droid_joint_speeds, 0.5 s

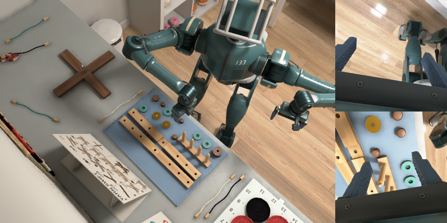R joints 116 30 -105 113 -70 84 9, 381 -94 963, -1 -6 -100, -93 36 -1, 68. L joints 125 91 -90 135 -63 114 -130, 248 343 1030, -1 0 -100, 0 -100 0, 110. Torso joints 323. Base. Camera 1051 101 2370, -42 -17 -89, -42 91 3

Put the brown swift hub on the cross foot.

[-0.17, -0.75, 0.15, -0.66, -0.04, 0.06, -0.49, 0.38, 0.00, 0.00, 0.00, 0.00, 0.00, 0.00, 0.00, 0.00, 0.000, 0.000, 0.000, 0.000]
